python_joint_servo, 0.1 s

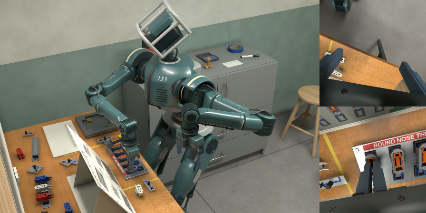R joints 81 -9 -92 80 -99 87 102, 372 139 845, 1 1 -100, -22 -98 -1, 5. L joints 103 102 -84 135 -79 105 -146, 255 389 978, 0 0 -100, 0 100 0, 110. Torso joints 339. Base. Camera 1107 1306 1942, -53 -68 -50, -78 62 -2
right.servo_j([1.413, -0.153, -1.605, 1.405, -1.730, 1.527, 1.784])
right.gripper.move(0.005)
left.servo_j([1.794, 1.783, -1.474, 2.358, -1.377, 1.825, -2.543])
left.gripper.move(0.110)
torso.move(0.339)
base.move(0.000, 0.000, 0.000)

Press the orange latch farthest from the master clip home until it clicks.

right.servo_j([1.393, -0.151, -1.625, 1.395, -1.742, 1.510, 1.777])
right.gripper.move(0.007)
left.servo_j([1.794, 1.779, -1.475, 2.353, -1.377, 1.826, -2.545])
torso.move(0.338)
